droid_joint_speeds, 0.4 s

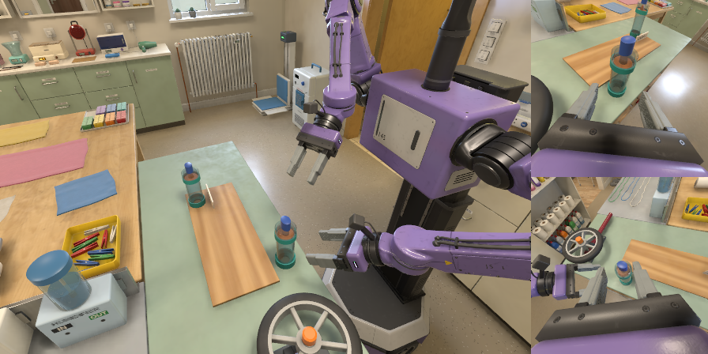R joints 159 8 49 123 67 28 91, 465 67 264, 65 42 -63, 55 -84 0, 46. L joints 151 73 5 135 -2 3 85, 461 172 115, 57 -66 -48, -76 -65 0, 72. Torso joints 721. Base. Camera 707 544 658, -24 -76 -60, -94 33 -4

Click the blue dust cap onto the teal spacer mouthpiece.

done
